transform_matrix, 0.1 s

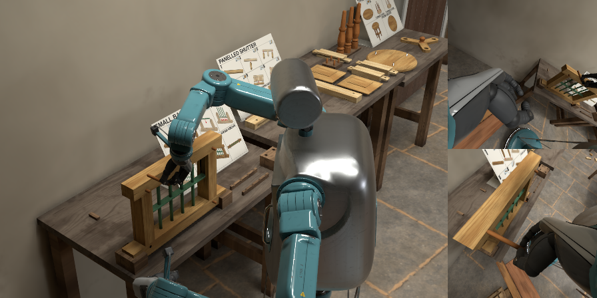R 455 -14 337, 49 27 -83, -44 -75 -50, 0, tips 18 35 106, 19 55 108, 7 45 66. L 362 401 374, -23 -87 -44, -91 3 41, 9, tips 18 -30 106, 18 -64 108, 6 -44 74. Base. Camera 58 1446 1387, 13 -84 -52, -99 -15 0
right matrix: 0.753 -0.438 0.491 0.455 -0.609 -0.746 0.269 -0.014 0.249 -0.502 -0.829 0.337; gripper: 0.000; thumb: 0.018 0.035 0.106; index: 0.019 0.055 0.108; middle: 0.007 0.045 0.066
left matrix: 0.345 -0.911 -0.227 0.362 -0.491 0.031 -0.871 0.401 0.800 0.412 -0.437 0.374; gripper: 0.009; thumb: 0.018 -0.030 0.106; index: 0.018 -0.064 0.108; middle: 0.006 -0.044 0.074
base: 0.000 0.000 0.000

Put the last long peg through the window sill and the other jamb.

right matrix: 0.752 -0.454 0.477 0.446 -0.619 -0.735 0.277 -0.006 0.225 -0.503 -0.834 0.299; thumb: 0.018 0.038 0.105; index: 0.019 0.053 0.107
left middle: 0.006 -0.043 0.075
